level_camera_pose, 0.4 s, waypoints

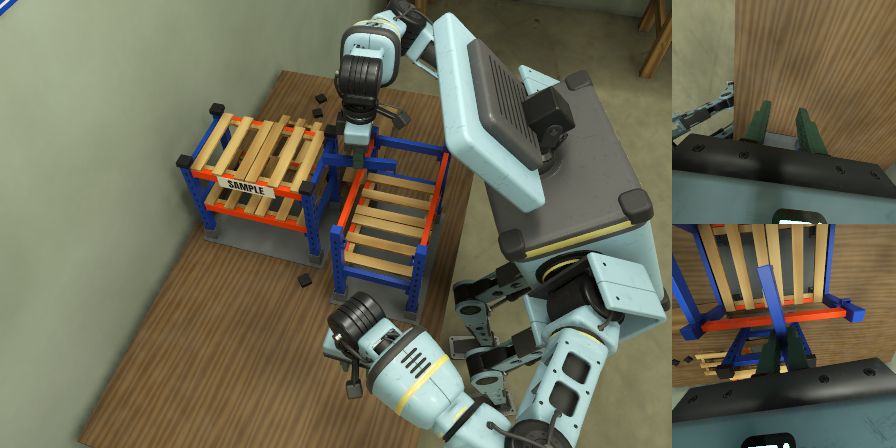R 13 827 743, -2 100 -7, -15 -7 -99, 11. L 0 966 345, 0 100 -1, -95 0 31, 35. Base. Camera 1198, -4 82 57, 100 4 0
R503707436498600493485493401011 L500741336500600499405500531035 B500500500

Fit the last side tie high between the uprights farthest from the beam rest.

R512713397499600499470499405000
